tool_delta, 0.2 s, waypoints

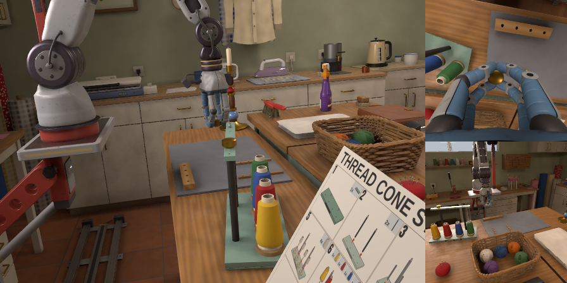R -9 256 1117, 1 100 0, -32 0 95, 0, tips 19 -6 145, 18 7 145, -18 6 145, -18 -7 145. Base. Camera 458, -2 27 96, 100 8 0

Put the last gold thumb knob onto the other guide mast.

R496441461501500472500t499509496i500486493m500488494r500513493 B500500500
